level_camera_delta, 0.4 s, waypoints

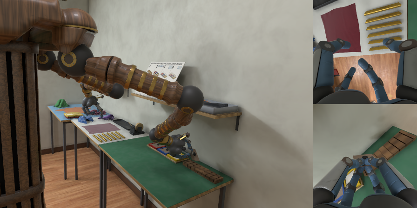R 231 510 1231, 75 50 43, -39 86 -32, 3, tips 0 -12 178, 11 -1 178, -1 11 179, -12 0 178. L -517 431 1758, 12 94 32, 94 0 -34, 123, tips 0 83 179, 70 0 179, 0 -60 179, 13 0 156. Base. Camera 627, 1 17 98, 100 -5 0

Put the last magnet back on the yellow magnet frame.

R455507580451484488497t500510494i484502490m502483490r516498490 L500500500500500500501t500500500i500500500m500500500r500500500 B500500500
